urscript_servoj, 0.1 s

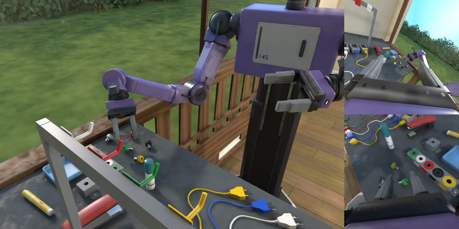R joints 27 5 -145 89 -7 129 -116, 579 -364 58, 51 57 -64, 75 -67 0, 46. L joints 124 65 45 137 119 -19 -3, 457 44 265, 51 -86 -7, -82 -50 27, 94. Torso joints 783. Camera 1092 118 548, -74 -44 -51, -51 86 -1
servoj([0.4662, 0.0918, -2.5330, 1.5592, -0.1178, 2.2512, -2.0226]) # right
rq_move(131) # right
servoj([2.1699, 1.1370, 0.7795, 2.3918, 2.0779, -0.3347, -0.0457]) # left
rq_move(0) # left
set_torso([0.783])

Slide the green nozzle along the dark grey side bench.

servoj([0.4651, 0.0869, -2.5303, 1.5553, -0.1185, 2.2427, -2.0225]) # right
